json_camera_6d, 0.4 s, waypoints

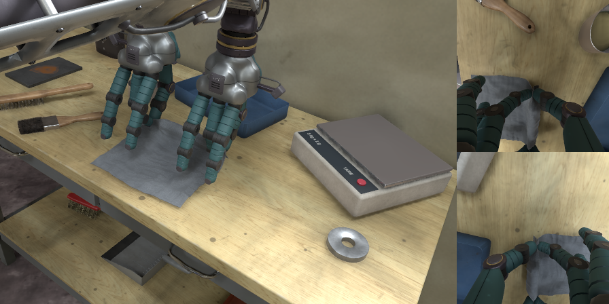R -11 -21 986, -11 82 56, -47 45 -76, 0, tips 0 -5 229, 37 124 232, 0 22 232, -37 124 232. L -200 -96 1057, -12 83 55, 46 -45 77, 0, tips 0 14 232, 37 -127 231, 0 -13 235, -37 -128 231. Camera 604, 10 -82 -57
{"right": {"position": [-0.011, -0.021, 0.986], "rotation": [0.876, 0.348, -0.335, -0.469, 0.448, -0.761], "gripper": 0.000, "thumb": [0.000, -0.005, 0.229], "index": [0.037, 0.124, 0.232], "middle": [0.000, 0.022, 0.232], "ring": [-0.037, 0.124, 0.232]}, "left": {"position": [-0.200, -0.096, 1.057], "rotation": [-0.880, -0.344, 0.327, 0.460, -0.448, 0.767], "gripper": 0.000, "thumb": [0.000, 0.014, 0.232], "index": [0.037, -0.127, 0.231], "middle": [0.000, -0.013, 0.235], "ring": [-0.037, -0.128, 0.231]}}

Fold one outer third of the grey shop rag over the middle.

{"right": {"position": [-0.012, -0.021, 0.985], "rotation": [0.876, 0.346, -0.335, -0.468, 0.448, -0.762], "gripper": 0.000, "thumb": [0.000, 0.013, 0.220], "index": [0.037, 0.124, 0.232], "middle": [0.000, -0.005, 0.220], "ring": [-0.037, 0.125, 0.232]}, "left": {"position": [-0.200, -0.096, 1.056], "rotation": [-0.880, -0.343, 0.327, 0.460, -0.447, 0.767], "gripper": 0.000, "thumb": [0.000, -0.011, 0.221], "index": [0.037, -0.125, 0.232], "middle": [0.000, 0.024, 0.216], "ring": [-0.037, -0.124, 0.232]}}
